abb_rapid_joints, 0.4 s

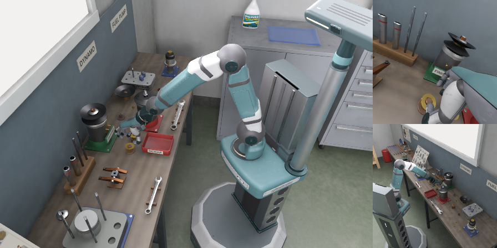R joints 33 13 123 4 22, 509 -254 59, 19 15 -97, 64 -77 0, 30, tips 16 16 107, 16 79 107, 6 44 75. Torso joints 483. Base. Camera 667 636 986, -32 -65 -68, -90 44 1
MoveAbsJ [32.5,13.3,123.0,4.3,22.1], vmax, fine, tool0;
g_MoveTo 30.3;
Set_thumb [15.8,15.9,107.4];
Set_index [16.0,78.6,107.3];
Set_middle [6.1,43.7,74.8];
Set_torso [482.8];
Set_base [0.0,0.0,0.0];

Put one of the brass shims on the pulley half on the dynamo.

MoveAbsJ [32.6,14.2,123.1,3.7,23.0], vmax, fine, tool0;
Set_thumb [15.0,15.4,108.2];
Set_index [16.0,77.9,107.8];
Set_middle [6.1,43.7,75.0];
